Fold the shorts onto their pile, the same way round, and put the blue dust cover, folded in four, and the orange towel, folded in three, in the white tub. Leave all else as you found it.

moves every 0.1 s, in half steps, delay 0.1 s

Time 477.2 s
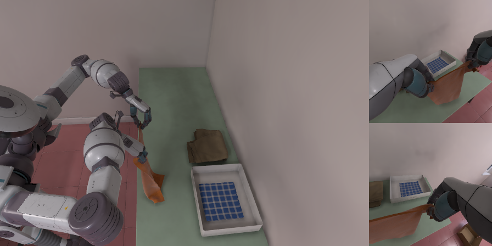C543 R460734436515596523584500445000t522551651i529572654m506569653e449669328 L456726483498596473400500508000t522447651i530428655m506431654e356704585

hold
hold
hold
hold
hold
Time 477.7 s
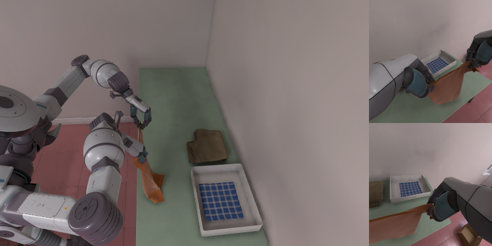C543 R460734436515596523584500445000t522551651i529572654m506569653e449669328 L456726483498596473400500508000t522447651i530428655m506431654e356704585

hold
hold
hold
R504494498 L502494499
R506488495 L505488497501500497500
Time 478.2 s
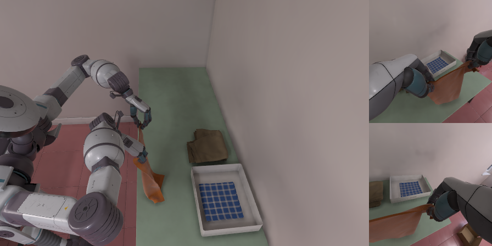C543 R460734436515596523584500445000t522551651i529572654m506569653e449669328 L456726483498596473400500508000t522447651i530428655m506431654e356704585

R508480494501500497500e490486489 L508482494
R509476491 L509478491501500497500
R510472488501500497500 L511472490501500497500
R510470488500498496500 L510472488501500497500
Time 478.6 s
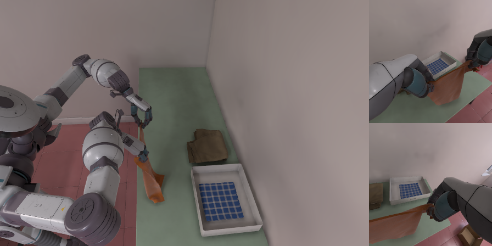C543 R462730435516596523584499445000t522551651i529572654m506569653e447667326 L457722482500596473400502508000t522447651i530428655m506431654e359703584

R509468487502498495500 L509470487500500496500
R508468485502500495500 L507470487500500496500
R505470484 L506470486
R504470485501500497500 L505470484501500497500
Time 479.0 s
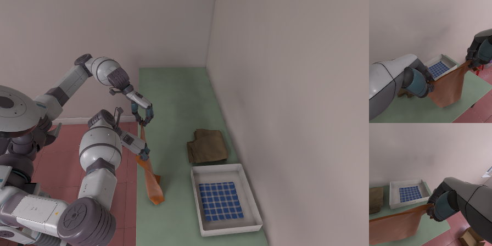C543 R464724432519595524584497446000t522551651i529572654m506569653e444665321 L459716480502596473400505508000t522447651i530428655m506431654e363701583

R504470485500500496500e484484481 L504470485500500496500e513482494
R503470483500500496500e482482482 L501470484500500496500
R500470482500500496500 L498470483500500496500
R497468481502500495500 L497470481502500495500
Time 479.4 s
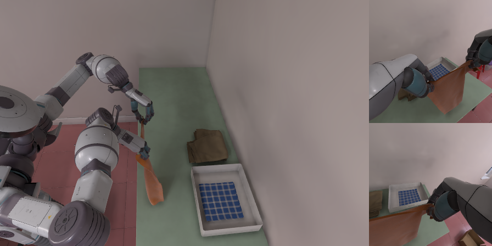C543 R465717429521595524584495446000t522551651i529572654m506569653e441662317 L460710476505596474401507508000t522447651i530428655m506431654e366698582

R496472479502500495500 L496472479502500495500
R496472479500500496500 L496472479500500496500
R495474480500500496500 L495474482500500496500
R494476483500500496500 L495476485500500496500
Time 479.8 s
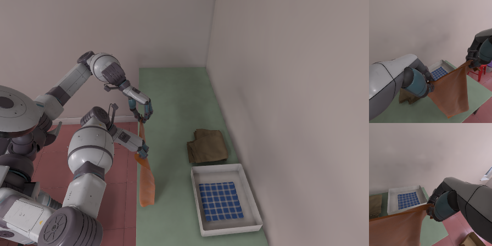C543 R465711424525594525584492446000t522551651i529572654m506569653e438660312 L460703472508596474401511508000t522447651i530428655m506431654e370695580

R494482487 L494480487500500496500
R496488491501502497500 L495486489
R497494495
hold
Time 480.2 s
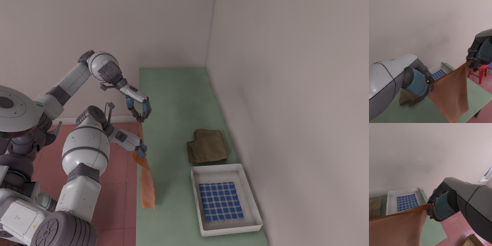C543 R463707421528593525583490446000t522551651i529572654m506569653e436659309 L458699469511596474401514508000t522447651i530428655m506431654e371693579

hold
hold
hold
hold
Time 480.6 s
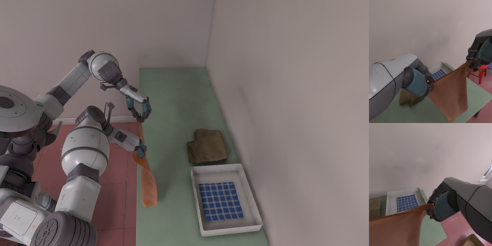C543 R463706421528593525583490445000t522551651i529572654m506569653e435659309 L459699469511596474401513508000t522447651i530428655m506431654e372693579

hold
hold
hold
hold
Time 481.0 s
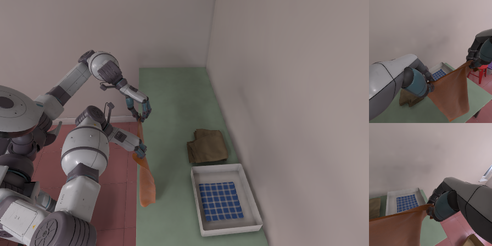C543 R463706421528593525583490445000t522551651i529572654m506569653e435659309 L458699469511596474401513508000t522447651i530428655m506431654e372693579

hold
hold
hold
hold
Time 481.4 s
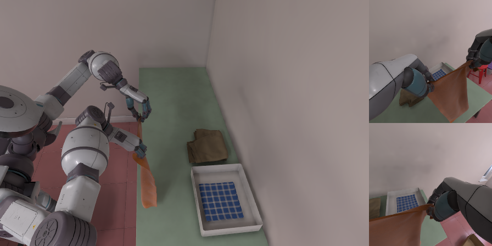C543 R463706421528593525583490445000t522551651i529572654m506569653e435659309 L458699469511596474401513508000t522447651i530428655m506431654e372693579

hold
hold
hold
hold
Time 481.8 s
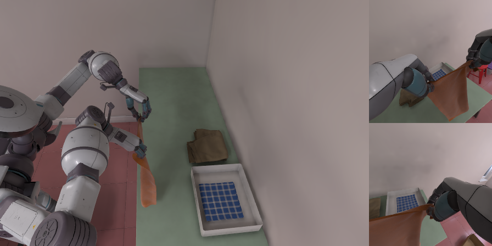C543 R463706421528593525583490445000t522551651i529572654m506569653e435659309 L458699469511596474401513508000t522447651i530428655m506431654e372693579

hold
hold
hold
hold
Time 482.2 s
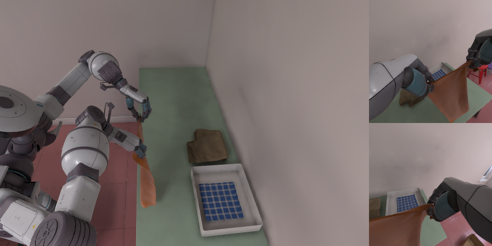C543 R463706421528593525583490445000t522551651i529572654m506569653e435659309 L458699469511596474401513508000t522447651i530428655m506431654e372693579

R500506500 L500504500
R500512500 L500512500
R503520501e502502499 L501520502
R504524503 L502524504
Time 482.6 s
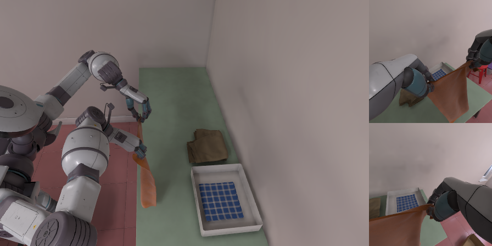C543 R463708421528593525583490445000t522551651i529572654m506569653e436660309 L458700469511596474401513508000t522447651i530428655m506431654e371693579

R503526505 L503526505
R504528507 L503528505500502500500
R505526506 L505524506
R508520507 L507520510
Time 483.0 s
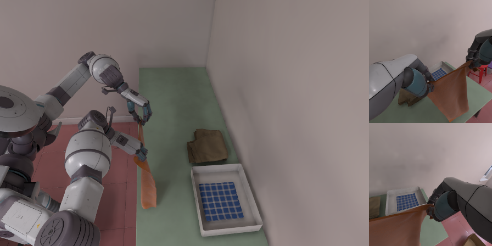C543 R464713422528593525583490445000t522551651i529572654m506569653e438661311 L459706469511596474401513509000t522447651i530428655m506431654e370696580

R511518513 L509518513
R513516518 L513516518
R515514521499498498500 L518514522
R521512523 L521512523e486504507
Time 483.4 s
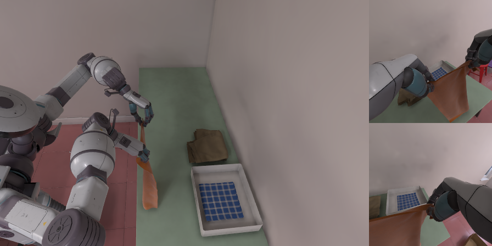C543 R466718425528593525583490446000t522551651i529572654m506569653e440664313 L461710472511596474401513509000t522447651i530428655m506431654e368698581

R522512522500500500500 L521514523
R520512521e509498522 L521512523
R519514520e510502520 L520512521
R519514520e511506517 L518514518
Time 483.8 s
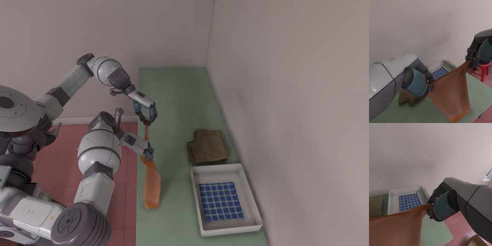C543 R471720430528593525583489446000t522551651i529572654m506569653e443664318 L466713477510596474401513509000t522447651i530428655m506431654e366700582

R520518517 L520518517
R521516516 L521518516
R520516517 L520516517
R520516517 L520516517
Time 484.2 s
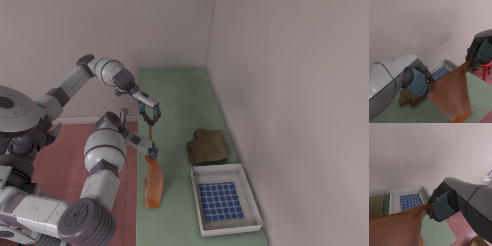C543 R475724434528593525583489446000t522551651i529572654m506569653e445666322 L470716481511596474401513509000t522447651i530428655m506431654e366702582

R520516517 L520518517
R519518515 L519518515
R520518512 L520518512
R522518509 L521518512501498497500
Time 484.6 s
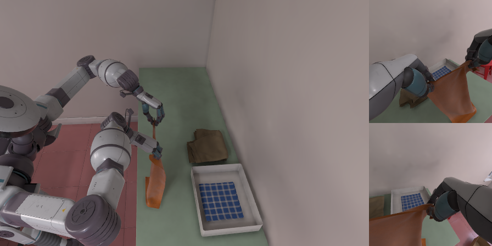C543 R479728437528593525584489446000t522551651i529572654m506569653e448669326 L474720485510596474401513509000t522447651i530428655m506431654e366703582

R521518507e504504504 L521518507
R521518505 L521518505500500500500
R521516503 L521516503
R521522501501500502500 L521522501
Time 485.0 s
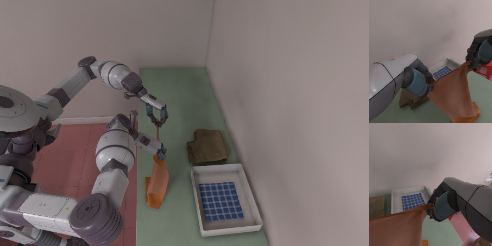C543 R484731439528593525583489446000t522551651i529572654m506569653e449670327 L479724486511596475401514509000t522447651i530428655m506431654e367704582

R522518500 L522518500500500500500
R523518497 L522518500
R522518495500500500500 L521518498498500501500
R521518496 L522520495
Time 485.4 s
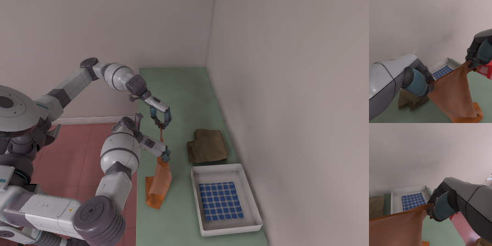C543 R489736439527593525584490446000t522551651i529572654m506569653e450674327 L484728486511596474401513509000t522447651i530428655m506431654e370706581

R522518495499500503500 L521520494501500502500
R523520493 L521520494
R522520491e501510493 L523518493
R521520489e500508491 L523520488498500501500e521498492
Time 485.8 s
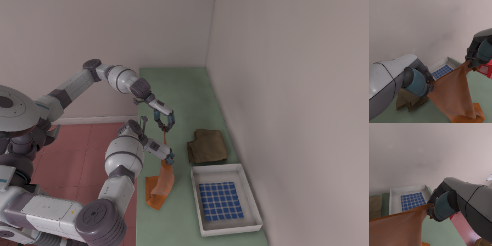C543 R494740438526594524584491446000t522551651i529572654m506569653e451677326 L489732485509596474401512509000t522447651i530428655m506431654e374707579

R521516487e498506487 L521518487
R519514488501500502500 L517514489
R515510490 L513510491500500500500
R510512493 L510512493
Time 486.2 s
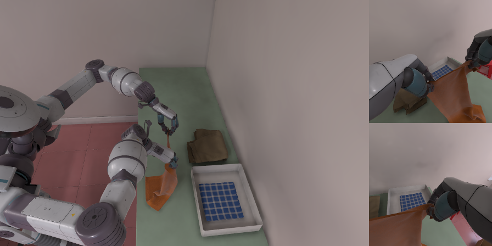C543 R498743436525594525584491446000t522551651i529572654m506569653e451678324 L493736483509596474401511509000t522447651i530428655m506431654e378707578

R505506497
hold
hold
hold
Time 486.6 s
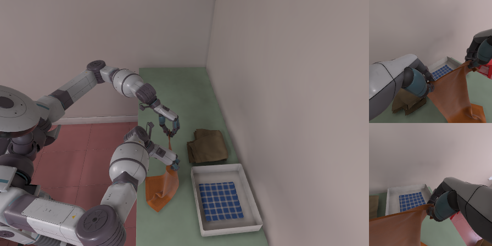C543 R500745434525594524584492446000t522551651i529572654m506569653e451680323 L495737482508596474401511509000t522447651i530428655m506431654e380708577

L500500500
hold
L503502501
hold
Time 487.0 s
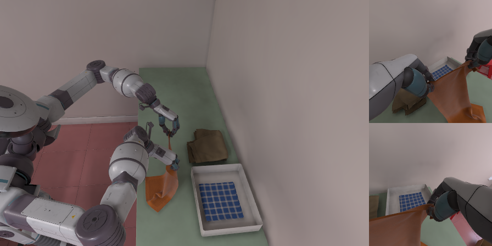C543 R500745435525594524584492446000t522551651i529572654m506569653e451680324 L495737482508596474401511509000t522447651i530428655m506431654e380708577

hold
hold
hold
L500500500501500502500
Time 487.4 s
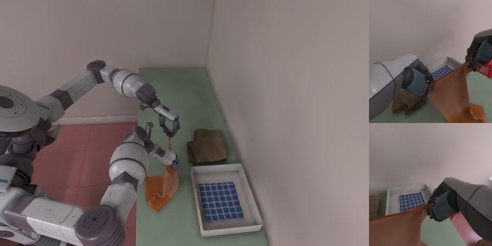C543 R500745435525594524584492446000t522551651i529572654m506569653e451680324 L495738482508596474401511509000t522447651i530428655m506431654e380708577

hold
hold
hold
hold
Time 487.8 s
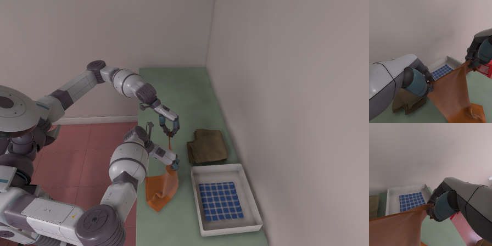C543 R500745435525594524584492446000t522551651i529572654m506569653e451680324 L495738482508596474401510509000t522447651i530428655m506431654e381707577

hold
hold
R506500499 L507500501
R513500500 L513502500
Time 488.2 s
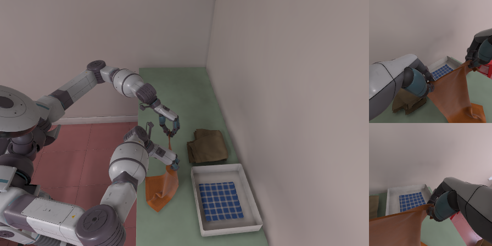C543 R500745435525594524584492446000t522551651i529572654m506569653e451680324 L495738482508596474401510509000t522447651i530428655m506431654e381707577

R522500500 L522502500499500498500
R530500501 L530502501
R534502501501502497500 L535502503
R537502502e504504507 L535504503501500497500
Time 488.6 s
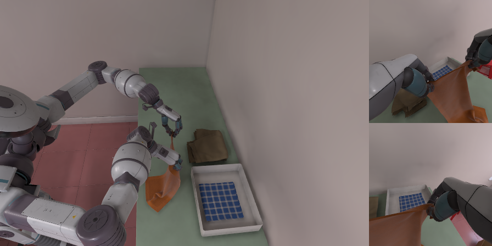C543 R504745435525594524584492446000t522551651i529572654m506569653e452681324 L499738482508596474401511509000t522447651i530428655m506431654e383708575

R537502502501500497500e503500510 L537504502
R538500504 L538502504
R537500502501500497500 L538502504
R539500503 L538502504501498497500
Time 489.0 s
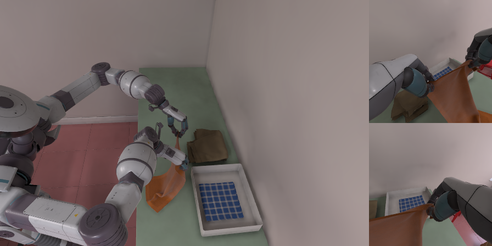C543 R512746435526593524584491446000t522551651i529572654m506569653e452682325 L507739483509596474401512509000t522447651i530428655m506431654e388709573

R538502504501500497500 L538502504
R538502504e504500512 L538502504
R538500504501502497500 L538502504501500497500
R536500504 L537502506e519496488
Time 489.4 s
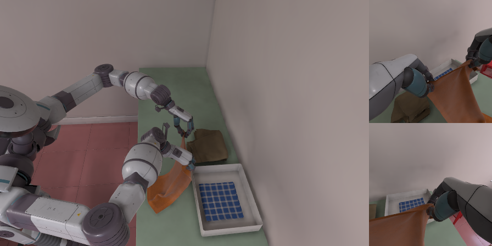C543 R521746436527593525583490446000t522551651i529572654m506569653e453683327 L516739483510596474401512509000t522447651i530428655m506431654e394709570

R536504504501500497500 L537502506e519496488
R538502504 L538502505e521500485
R538500504501500497500 L538500504500500496500e520502486
R538500504 L538502504
